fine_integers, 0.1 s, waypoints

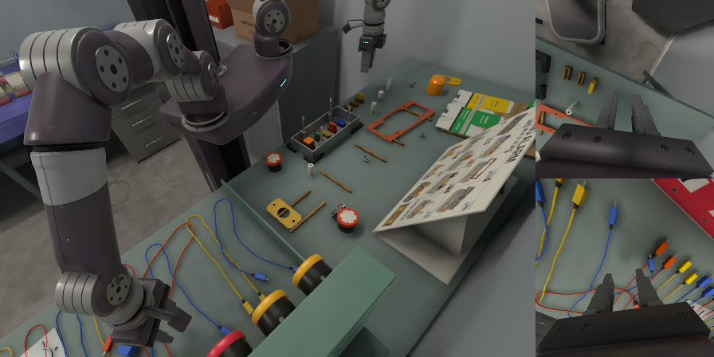R 244 -614 76, 0 1 -100, 42 -91 -1, 39. L 323 400 101, 0 0 -100, 10 100 0, 27. Base. Camera 534 -581 618, -41 51 -75, 86 49 -13
24393,-61388,7624,-30553,-6778,-48,3859,32263,39989,10093,-1504,-31380,30,2737,0,0,0

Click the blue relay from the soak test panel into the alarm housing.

23614,-64198,7194,-31005,-5125,37,3859,32321,39980,10106,-1594,-31362,-23,2737,-16,0,0
